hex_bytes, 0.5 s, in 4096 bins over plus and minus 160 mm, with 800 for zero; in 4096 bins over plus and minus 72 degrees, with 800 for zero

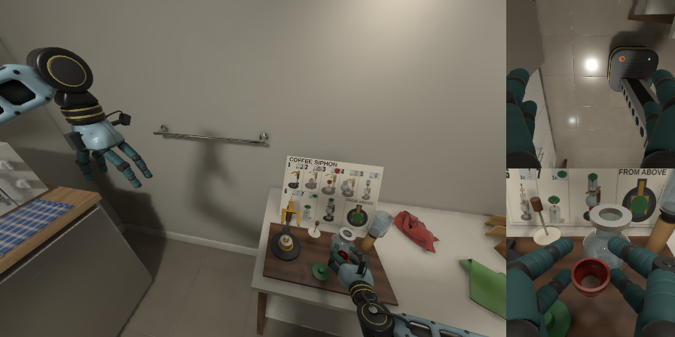R 308 557 315, 19 34 92, 98 0 -20, 32, tips 19 -24 131, 19 24 131, -19 27 132, -19 -27 132. L -329 242 334, 0 100 0, 98 0 -20, 112, tips 19 66 131, 19 -66 131, -19 -66 131, -19 66 131. Base. Camera 1473, 0 56 83, 100 0 0

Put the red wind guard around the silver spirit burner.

83123186E800800800B7A8008008008008008008007E47ED80081C7F28037F8803800800800000800800800800800800800800800800800800800800800
